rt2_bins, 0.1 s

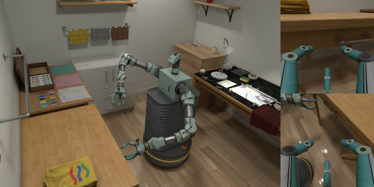R 579 -13 845, 36 58 -73, 54 -77 -34, 79, tips 0 -48 147, 42 24 147, -41 24 147. L 710 416 713, 94 -22 -25, -8 -87 48, 82, tips 0 49 146, 43 -25 147, -42 -24 147. Base. Camera 1137 1367 1822, -42 -76 -50, -89 46 4

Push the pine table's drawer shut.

0 127 127 129 128 128 128 112 128 128 128 128 128 128 128 128 128 123 128 130 128 128 128 111 128 128 128 127 129 128 128 128 128 128 128 128
